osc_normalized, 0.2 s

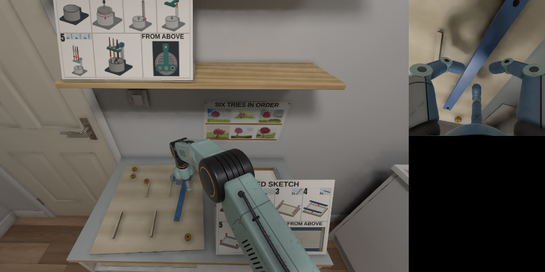R 579 312 35, 1 0 -100, -9 -100 0, 45, tips 0 -31 132, 26 15 132, -27 15 133. Base. Camera 56 210 771, 78 1 -63, 1 -100 0

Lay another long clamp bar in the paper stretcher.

[-0.121, 0.012, -0.056, 0.000, 0.000, 0.000, 0.36, 0.000, 0.000, 0.000, 0.000, 0.000, 0.000, 0.000, 0.000, 0.000, 0.000, 0.000, 0.000]
